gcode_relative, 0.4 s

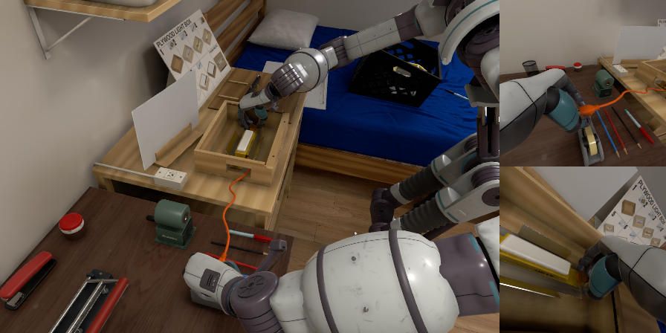R 651 26 36, -3 -17 -99, 99 -16 0, 18, tips 10 39 151, 35 79 154, 8 75 152. L 542 663 92, 7 -53 -84, -100 -4 -6, 10, tips 22 -35 153, 24 -75 155, 9 -56 78. Base. Camera 379 1038 764, 20 -72 -66, -95 -30 4

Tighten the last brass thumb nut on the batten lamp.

T1 G91 G1 X0.0 Y0.0 Z0.0 A0.0 B0.0 C1.8 S30.5
T1 M100 (thumb) 7.9 -3.6 1.9
T1 M100 (index) -1.5 1.5 0.0
T1 M100 (middle) 0.9 5.0 1.8
T2 G91 G1 X0.0 Y0.0 Z0.0 A0.0 B0.0 C0.0 S0.0
